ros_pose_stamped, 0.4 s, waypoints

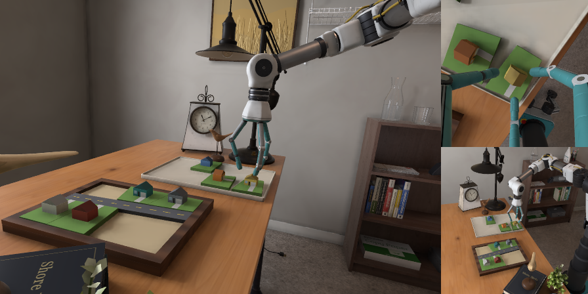R 332 -499 71, 0 1 -100, -99 15 0, 58, tips 0 -35 199, 31 18 199, -31 18 199. Base. Camera 313 265 297, 15 -96 -22, -98 -17 7
pose: {position: {x: 0.3325, y: -0.4994, z: 0.0708}, orientation: {x: -0.650, y: 0.760, z: 0.002, w: 0.002}}
gripper: {position: 0.0578}
thumb: {thumb_x: 0.0000, thumb_y: -0.0350, thumb_z: 0.1990}
index: {index_x: 0.0308, index_y: 0.0177, index_z: 0.1994}
middle: {middle_x: -0.0305, middle_y: 0.0178, middle_z: 0.1995}
base: {forward: 0.0000, left: 0.0000, turn_left: 0.000}

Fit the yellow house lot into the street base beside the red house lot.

pose: {position: {x: 0.3311, y: -0.4992, z: 0.0634}, orientation: {x: -0.650, y: 0.760, z: 0.001, w: 0.002}}
gripper: {position: 0.0551}
thumb: {thumb_x: 0.0000, thumb_y: -0.0330, thumb_z: 0.1990}
index: {index_x: 0.0288, index_y: 0.0167, index_z: 0.1994}
middle: {middle_x: -0.0285, middle_y: 0.0159, middle_z: 0.1995}
base: {forward: 0.0002, left: -0.0001, turn_left: 0.000}
